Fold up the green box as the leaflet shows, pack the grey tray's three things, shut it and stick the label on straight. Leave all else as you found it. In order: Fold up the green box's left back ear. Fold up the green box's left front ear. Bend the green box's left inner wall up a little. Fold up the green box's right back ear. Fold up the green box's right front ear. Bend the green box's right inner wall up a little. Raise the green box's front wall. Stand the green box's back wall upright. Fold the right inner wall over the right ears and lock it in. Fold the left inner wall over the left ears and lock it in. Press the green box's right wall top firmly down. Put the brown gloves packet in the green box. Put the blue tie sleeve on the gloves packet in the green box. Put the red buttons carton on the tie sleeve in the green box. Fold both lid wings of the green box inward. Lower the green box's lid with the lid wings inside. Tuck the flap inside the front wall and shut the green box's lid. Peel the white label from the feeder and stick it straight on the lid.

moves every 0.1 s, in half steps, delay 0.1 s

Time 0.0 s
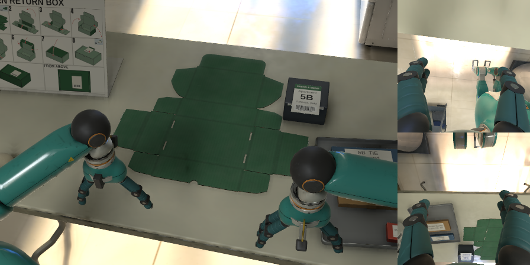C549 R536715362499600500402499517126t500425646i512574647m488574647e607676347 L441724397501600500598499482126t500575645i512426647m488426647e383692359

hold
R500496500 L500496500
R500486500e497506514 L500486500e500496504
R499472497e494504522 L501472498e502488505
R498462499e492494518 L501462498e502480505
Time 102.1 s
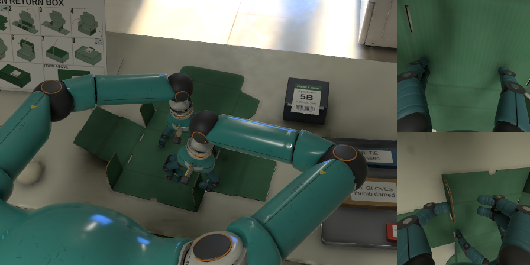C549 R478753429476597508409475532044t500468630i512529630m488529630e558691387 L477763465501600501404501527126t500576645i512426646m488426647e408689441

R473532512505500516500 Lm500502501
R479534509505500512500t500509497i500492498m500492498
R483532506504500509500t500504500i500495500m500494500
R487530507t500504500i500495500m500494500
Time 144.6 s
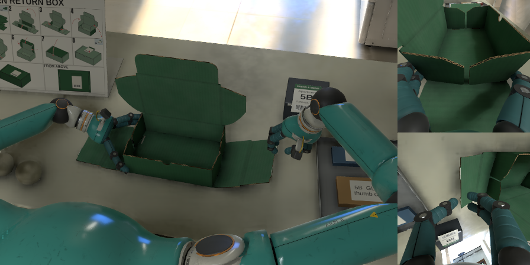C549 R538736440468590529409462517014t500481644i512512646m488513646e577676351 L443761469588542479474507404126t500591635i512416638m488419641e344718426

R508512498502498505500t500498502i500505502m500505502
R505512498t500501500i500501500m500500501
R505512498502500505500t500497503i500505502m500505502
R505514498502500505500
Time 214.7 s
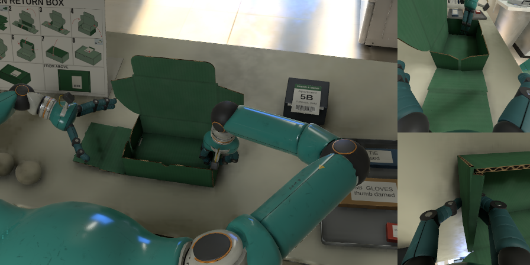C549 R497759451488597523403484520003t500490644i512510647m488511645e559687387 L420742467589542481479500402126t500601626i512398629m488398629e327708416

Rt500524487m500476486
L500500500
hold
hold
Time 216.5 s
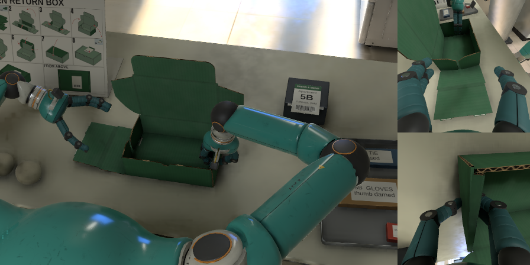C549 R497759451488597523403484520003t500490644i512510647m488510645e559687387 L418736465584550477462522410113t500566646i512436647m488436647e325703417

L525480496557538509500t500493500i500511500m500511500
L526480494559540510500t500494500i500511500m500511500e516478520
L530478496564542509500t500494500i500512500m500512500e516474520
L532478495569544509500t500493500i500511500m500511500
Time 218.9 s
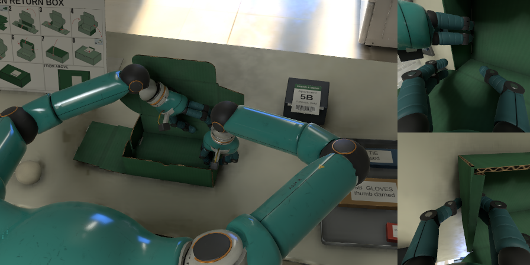C549 R497760451489597523403484520003t500490644i512510647m488510645e559687388 L490742465564577501426561530059t500539645i512463646m488463646e381709441

L513524498
L503508499
hold
hold
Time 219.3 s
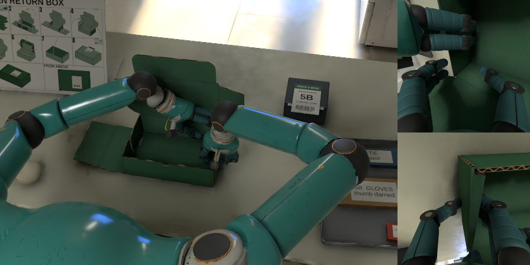C549 R497759451488597523403484520003t500490644i512510647m488510645e559687387 L492746465564577502426561529059t500539645i512463646m488463646e384712440

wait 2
L500508500
L500516500
L500520500
L497516501
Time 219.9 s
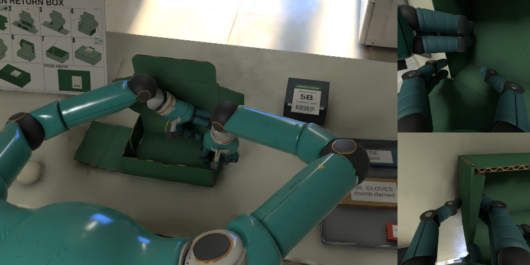C549 R497760451488597523403484520003t500490644i512510647m488510645e559687387 L492749465564577502426561529059t500539645i512463646m488463646e384713439

L497516501
L497520501500500500500
L496524500
L494526499i500507501
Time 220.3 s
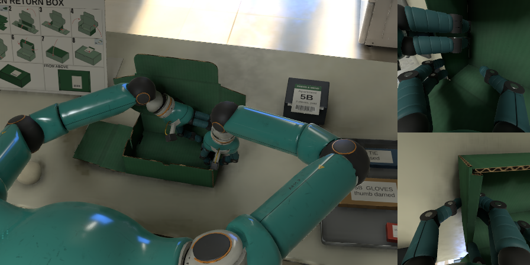C549 R497760451489597523403484520003t500490645i512510647m488510645e559687387 L492750465566575502428562529063t500539645i512456646m488461646e384714439

L496524500i500510501
Li500513501m500504500
Li500515501
Li500517501m500506500
Li500519501
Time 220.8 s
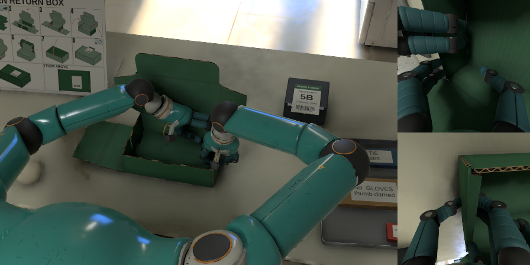C549 R497760451489597523403484520003t500490645i512510647m488510644e559687387 L491751465567575501428563529066t500539645i512453646m488459646e383715438

Li500520501m500507501
Li500521500
L496524500i500522500m500507500
L493524501i500522499
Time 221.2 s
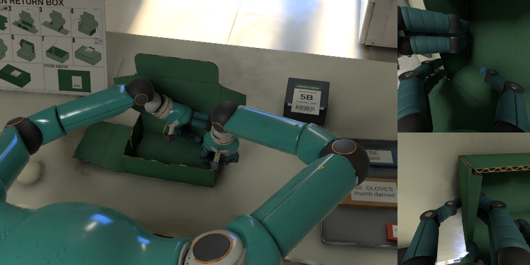C549 R497760451489597523403484520003t500490645i512510647m488510645e559687387 L491751465567574501429564529064t500539645i512456647m488461647e383715438

Li500523499
R500498500t500522489i500484493m500474483 Li500524498
L496526500i500524498m500507499
Li500525498
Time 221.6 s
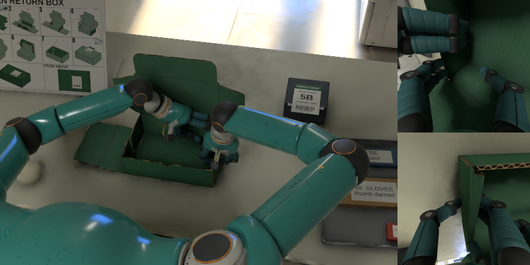C549 R497760451489597523403484520003t500490645i512510647m488510645e559687388 L491750465567574501429564529062t500539645i512458647m488461647e382715438

Rt500520490i500485494m500476485 Li500525497
Rt500517492i500488495m500478487 Li500526497
Rt500515494i500490496m500480489 Lm500506499
Rt500514495m500482490 Li500527497
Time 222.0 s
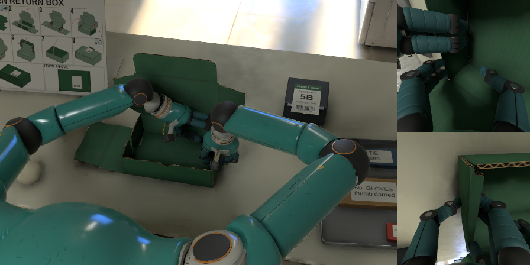C549 R497760451489597523403484520003t500490645i512510647m488510645e559687388 L491750465567574501429564529061t500539645i512458647m488462647e382715438

Rt500513495i500492497m500483491 Li500527496
Rt500513495m500484492 Li500528496m500506499
Rt500512495i500493497m500485492
Li500528496m500505499
Rm500485492 Li500529495
Rt500510496i500494498m500487494 L493526501
Rt500509496i500495498m500489494 L496512500i500530495
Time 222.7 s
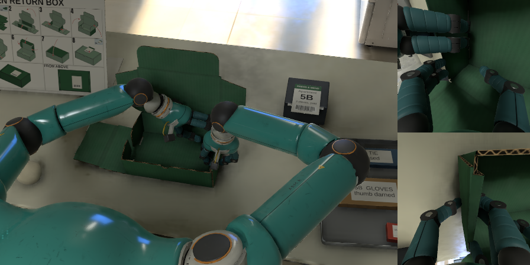C549 R497759450489597523403484520004t500489645i512511647m488510645e559687388 L491750465568574501429564529060t500539645i512459647m488463647e382715438

Ri500496498m500490495 L498498499m500504499
Rt500508497 L502484501m500501500
Rt500506498m500490496 L496474503t500503500i500521495m500494501
L467454502505498512500t500510500i500507498m500486501e480456514
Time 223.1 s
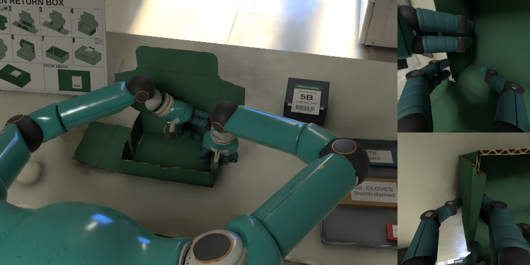C549 R497759451488597523403483519005t500490645i512512647m488512645e559687388 L492748465566575501428563529053t500539645i512471647m488467646e383713439

Rm500490496 L436434499506496517500t500500501i500491502m500496501
Ri500496499 L417434497504496518500t500506500i500473504m500492500
Rm500491496 L410444497501498514500t500512500i500466503m500487500
L400456499t500521500i500464501m500478500
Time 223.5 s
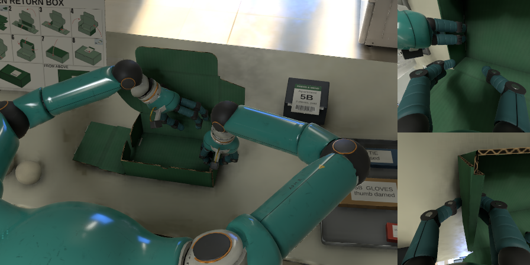C549 R497759450488597523403484519005t500490645i512512647m488512645e559687387 L479736465557582505421554529060t500543646i512473646m488458647e375703442

L392470496t500526499i500469499m500478500
L386476495t500518500i500477499m500482500
L389478497498500499500t500511500i500486499m500487499
L410486500493498496500t500506499m500492499e418480466
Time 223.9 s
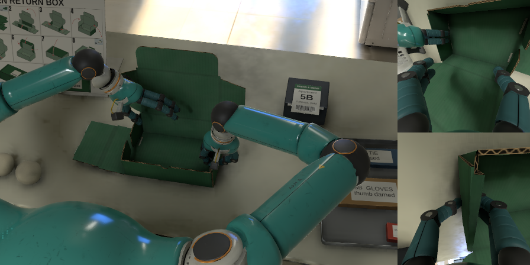C549 R497759451488597523403484520005t500490645i512512648m488512646e559687387 L456728464555583506419551529119t500569646i512433647m488434647e355698438

L434496499486492497500i500498500
L446506502475484495500t500502500
L450512507463476493500t500501500
L451522509449466492500
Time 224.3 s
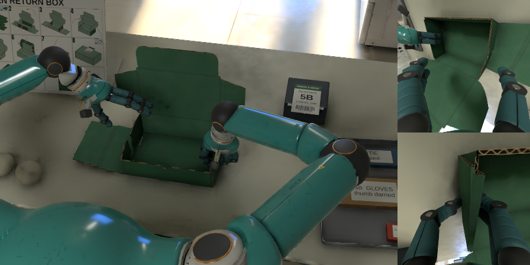C549 R497759451488597523403484520005t500490645i512512648m488512646e559687387 L440726464558582501419557518126t500575645i512426647m488426646e340695431

L456530509439458491500
L462538511431452489500
L466540511426450488500
L470540508431452489500
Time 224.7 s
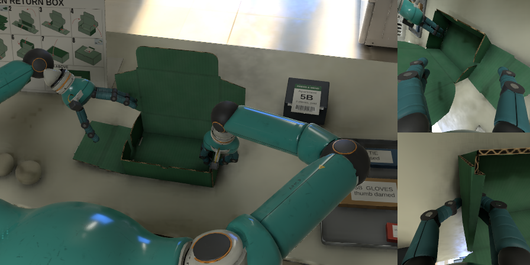C549 R497759451488597523403484520005t500490645i512512648m488512645e559687387 L430732465566573485427559466126t500575646i512426647m488426646e335699426

L473538508435454489500e482524479
L475536509437456490500e484520480
L475536509439456491500
L476536505439458491500
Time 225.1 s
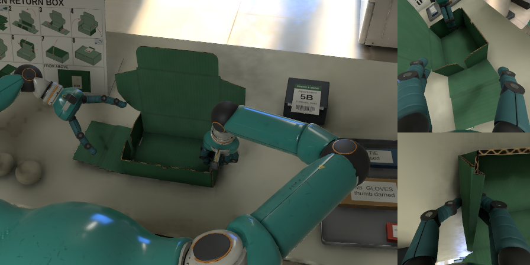C549 R497759451488597523403484520005t500490645i512512648m488512645e559687387 L424740467579556477453534419126t500575645i512426647m488426646e331705422

L478534506443460491500
L486520504464476494500
hold
L500500500500498500500
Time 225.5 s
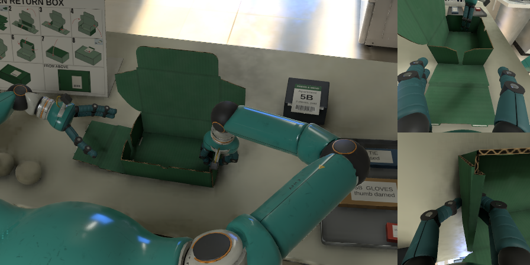C549 R497759451488597523403484520005t500490645i512512648m488512645e559687387 L420746469588542481479500402126t500575645i512426647m488426646e329710417

hold
hold
hold
Lt500505498i500495498m500495498
Lt500514492i500486493m500486493
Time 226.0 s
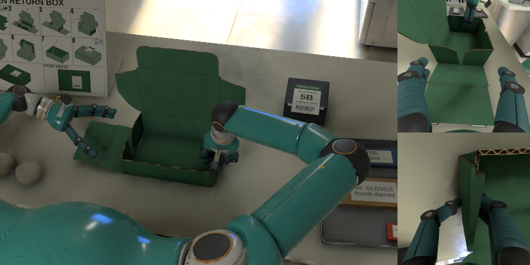C549 R497759451488597523403484520005t500490645i512512648m488512645e559687387 L420746469589542481479500402126t500575645i512426647m488426646e328710417

Lt500522485i500477486m500477487
Lt500522482i500476484m500477484
Li500483487
Lm500492493
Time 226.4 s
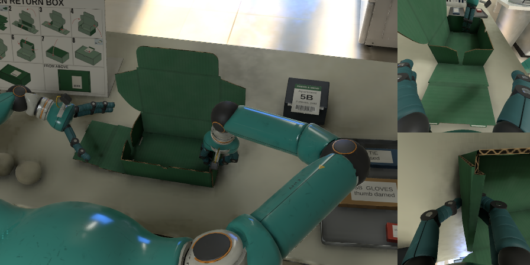C549 R497759451488597523403484520005t500490645i512512648m488512645e559687387 L420746469589542481479500402126t500597630i512403633m488403634e328710417

hold
hold
L527516497500502500500
L556532495
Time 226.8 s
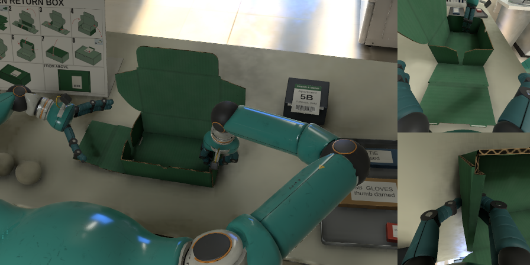C549 R497759451488597523403484520005t500490645i512512648m488512645e559687387 L420747469589543481479500402126t500602626i512399629m488398629e328710417

L565538495
L560534495e532524516
L555526492500500500500e530516517
L549518491
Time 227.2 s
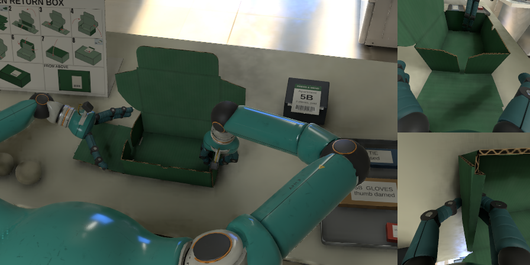C549 R497759451488597523403484520005t500490645i512512648m488512645e559687387 L434754467588542480478500402126t500602626i512399629m488398629e336717420

L542514491
L535510490t500496504i500505503m500505503
L522506494t500488510i500513508m500513508
Lt500488510i500513508m500513508
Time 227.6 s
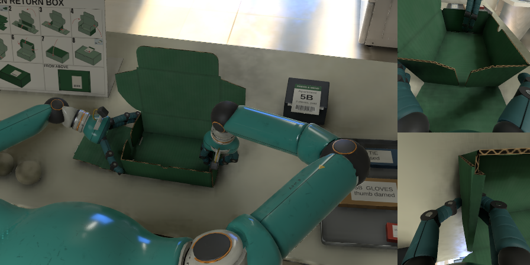C549 R497759451488597523403484520005t500490645i512512648m488512645e559687387 L443757465588542480478500402126t500600627i512401631m488401631e341720423

Lt500488510i500498499m500512509
Lt500501499m500511507
Lt500496503i500505503m500504502
Lt500486507i500515508m500513505
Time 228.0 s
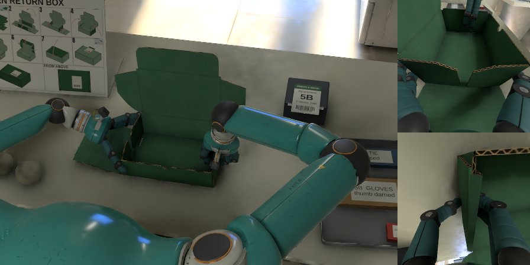C549 R498759450489597523403484520005t500489646i512511647m488511645e559687387 L443757466588542480478500402126t500595632i512402632m488410637e341720423

Lt500474513i500522512m500520508
Lt500470513i500520510m500523509
L503504499t500473511i500516508m500523509
Lt500474510m500523509
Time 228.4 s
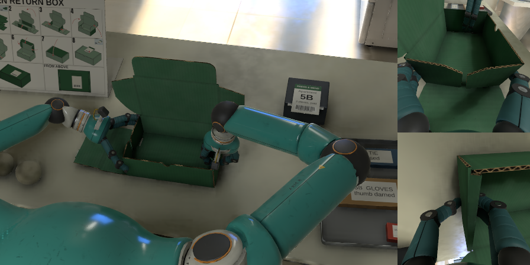C549 R498759450489597523403484520005t500489646i512511647m488511645e559687387 L442757465588542480478500402126t500587637i512413638m488415639e341720423

Li500513506m500524509
hold
hold
L504506500
hold
Lt500474510i500512505m500525509
hold
hold
Li500510505
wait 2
Rt500503498i500499499m500496498 Lm500526510
Rt500501500i500499500m500499500
Rt500499500i500502500m500502500
Rt500498500i500503500m500503500
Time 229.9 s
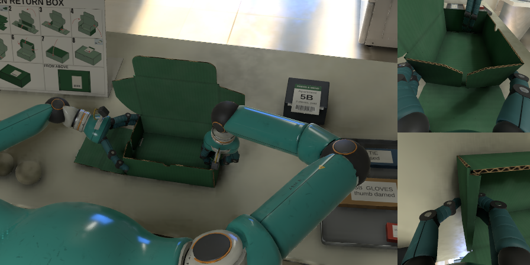C549 R498759450489597523403484520007t500487646i512511647m488511645e559687387 L442757466588542480478500403126t500587637i512414638m488415639e341720423

Rt500497500i500505500m500504500 Li500509504m500527509
Rm500503500
Rt500498500m500502500
Rm500501500
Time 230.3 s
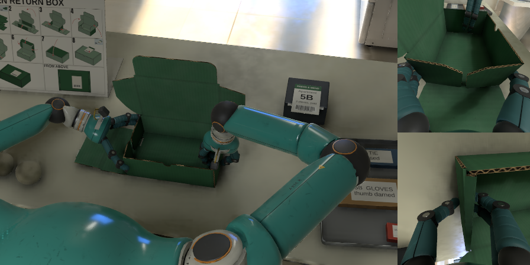C549 R497759451488597523403484520015t500484646i512516648m488516646e559687387 L443757466588542480478500402126t500587637i512414638m488415639e341720423

Rt500499499
Rt500500499
Li500508504m500528510
Rt500501500
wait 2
Lt500479509i500504502m500525509
Lt500482508i500502501m500523508
Lt500484507i500500501m500522508
Rt500501500i500499499 Lt500485507i500499500m500521508
Lt500486507m500520508
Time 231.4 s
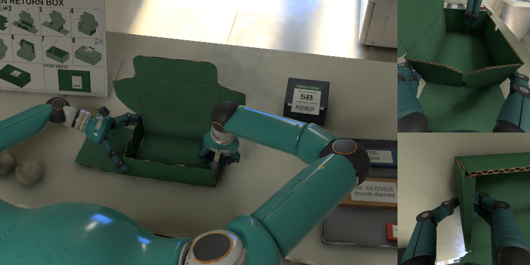C549 R497759450488597523403484520016t500483646i512517647m488516646e559687387 L443757466588542480478500402126t500588637i512412637m488415639e341720423

Lt500487507i500499500m500519508
Li500499499
Lt500488506i500499499m500518508
R500500500499500502500i500498500m500499499 Lt500487506i500511505m500519508
R500496500502500513500 Li500511506
R503492499506500522500 Lt500488506
R505490498506500526500 Li500507504
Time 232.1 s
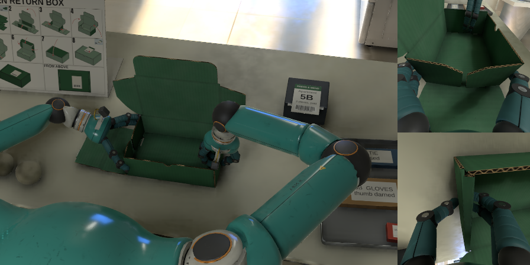C549 R497759450485596524404480520017t500482646i512516647m488516645e560688386 L443757466588542480478500402126t500588636i512414638m488415640e341720423

R503488499504500525500t500507498i500494498m500499500 Lm500518507
R502494501503500515500t500519492i500485494m500490497
Rt500529485i500478490m500481493
Rt500530482i500478489m500480491
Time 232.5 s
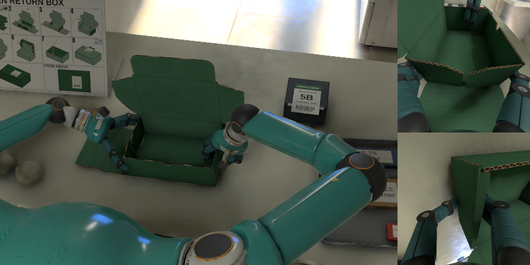C549 R498757450470591527409464519012t500484646i512513646m488515645e565689379 L443757466589542481478500402126t500589636i512414638m488416640e341720423

R495500502t500528483i500481491
R495502502t500527484m500484493 Li500508504m500516507
Rm500483493
R495502502
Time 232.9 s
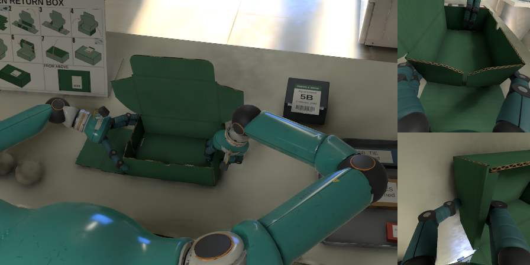C549 R498757450470591527409464519004t500488644i512509645m488511644e565689379 L443757466589542481478500402126t500589636i512414638m488416640e341720423

hold
hold
R495500502500500500500
R492502502499500493500
R492504502496500482500 Li500509504m500515506
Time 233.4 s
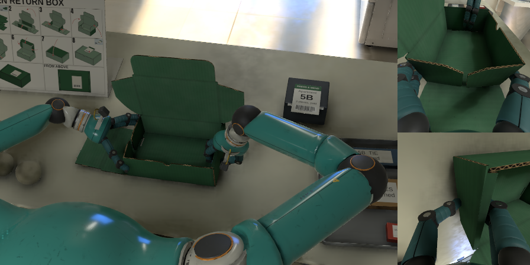C549 R498758450470591527409464519004t500488644i512509645m488511644e565689379 L443757466589542481479500402126t500589636i512414638m488416640e341720423

R492504502496500479500e477486533
R492504502496500479500
R492504502495498476500
R494506503495498476500i500483493
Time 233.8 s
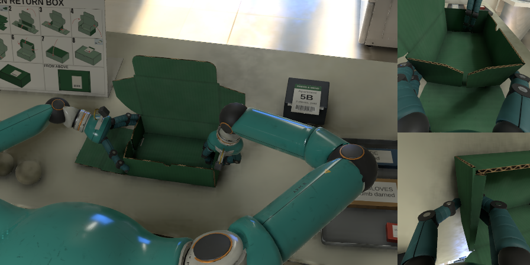C549 R498759450483596524405478520004t500488644i512508644m488509644e561687385 L443757466589542481479500402126t500589636i512415638m488416640e341720423

R494506503495500476500
R495506502496500479500 Lt500488506i500509505
R495506502496500486500
Rt500529483i500485493m500488494
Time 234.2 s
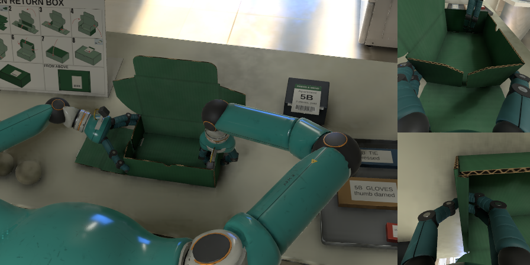C549 R497760450499598521402495520003t500487644i512507644m488508643e555686392 L443757466589542481479500402126t500589636i512415638m488416640e341720423

R497506501
Li500511505m500514506
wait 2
R497508501 Lt500494503i500505503m500507503
L499504497t500499500i500499500m500500501
R497510501i500486494m500489495 Lt500501499i500498499m500498499
L498500499t500503498i500498498m500498498
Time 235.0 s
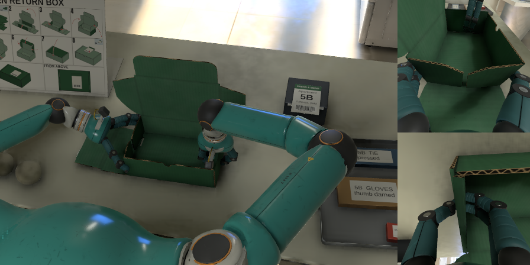C549 R497760450501598520402497521003t500487645i512507644m488507642e554686393 L443757466589542481479500402126t500589636i512414638m488415640e341720423

R497512501 L484490505t500504497i500497498m500498497
L466478508t500509492i500491495m500488492
L449468513t500511491i500487493m500484490
L442464513t500508493i500489493m500487492
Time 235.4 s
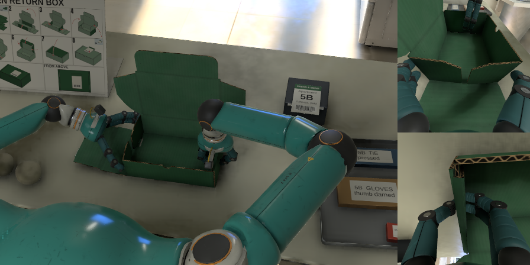C549 R497760451501598520402497520003t500487644i512507644m488508642e554686393 L439755466588542481478500402126t500594632i512409635m488411637e338718422

L436458508t500504497e462462486
L431454500e456458480
L426448497e455456477
Rt500529482i500486495m500488496 L429450496e457458474
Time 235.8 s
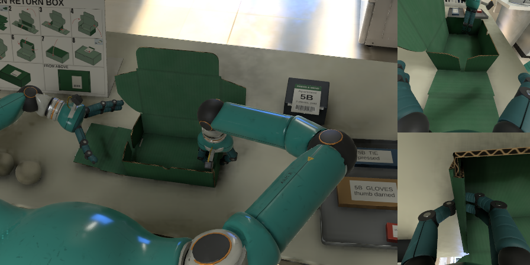C549 R497760451501598520402497520003t500488644i512507644m488508642e554686393 L425745467588542481479500402126t500602626i512398629m488398629e330710418

R500514500 L458468497
L487492499
L499500502
hold
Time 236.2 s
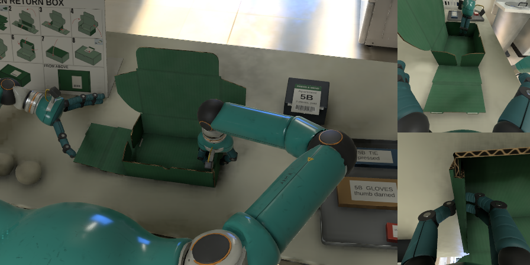C549 R497760451501598520402497520003t500488644i512508644m488508642e554686393 L415738466588542480478500402126t500602626i512398629m488398629e324705415

hold
hold
L501502503
L500504504
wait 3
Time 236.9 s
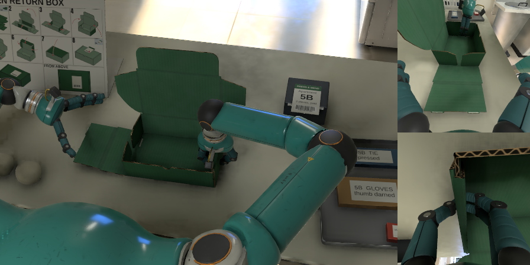C549 R497760451501598520402497520003t500488644i512508644m488508642e554686393 L415738467588542480478500402126t500602626i512398629m488398629e324705415

Lt500494506i500503503m500504503
Lt500466523i500521515m500523516
Lt500433530i500558527m500558527
Lt500405519i500577524m500576524
Lt500393490i500570514m500569513
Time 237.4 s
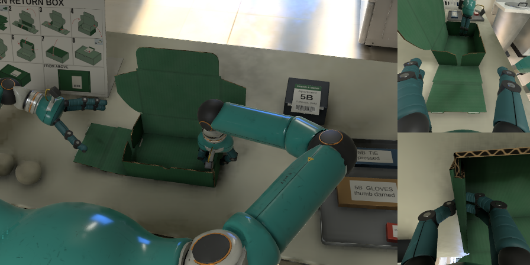C549 R497760451501598520402497520003t500488644i512508644m488508642e554686393 L415738467588542480478500402114t500560652i512429649m488430649e324705415

Rt500529482i500487495 Lt500415474i500544503
Lt500450475
Lt500479486i500508499m500510499
Lt500483488m500510499
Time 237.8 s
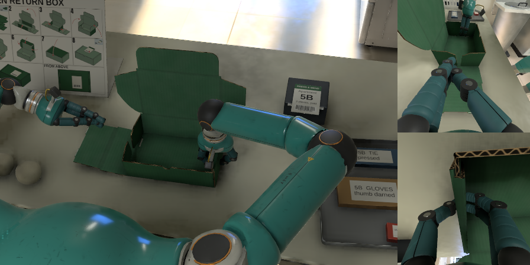C549 R497760451501598520402497520003t500488644i512508644m488508642e554686393 L415738467588542480478500402000t500479643i512476658m488476657e324705415

R500512500500500504500t500524486i500491498m500492497
R501510498502500513500t500520490i500495500m500495499 Lt500486489m500510499
R501508498504500518500t500517492i500497501m500498500 Lt500486489i500510499
R501506498503500523500t500514494i500497500m500498500
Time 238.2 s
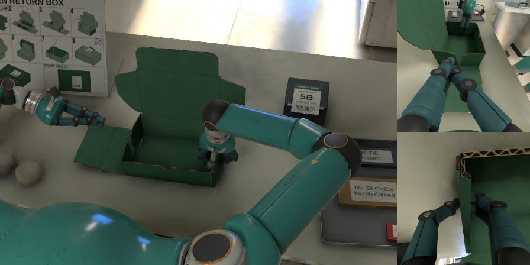C549 R497760451495597522403490520004t500489644i512510646m488510643e556687391 L415739467588542480478500402000t500478643i512475658m488475658e324705415

R504504497504500518500t500511495 Lt500484486m500510499
Rt500508496 Lt500483486m500509499
Rt500507497 L500500500t500484486i500509499
R500504500t500506497i500495498 Lm500508499
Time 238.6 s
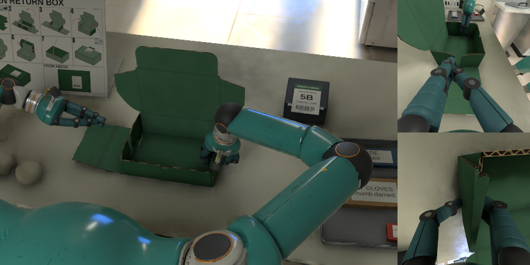C549 R497760451485596524404480520005t500490644i512512647m488513644e560688386 L415738467588542480478500402000t500478643i512475658m488475658e324705415

Rm500495499 Lt500484486
Rt500506497m500496499 L507496499512510502500t500482484i500508499
Rt500505498 L518490501535528508500t500483484m500509499
Ri500496499 L527486501550538510500t500484485
L530484501553542512500t500482483
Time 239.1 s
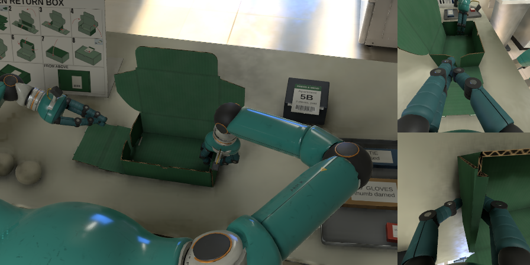C549 R497760451485596524404480520005t500490644i512512647m488513645e560688386 L417737467585547477469511406000t500478642i512475658m488475658e326704417

L528484500555542513500t500485486
Rt500506498i500495498m500495499 L528484500556542511500t500487487m500509500
L531482499558546512500t500487487e527474529
L538480498564550513500t500485485m500508500
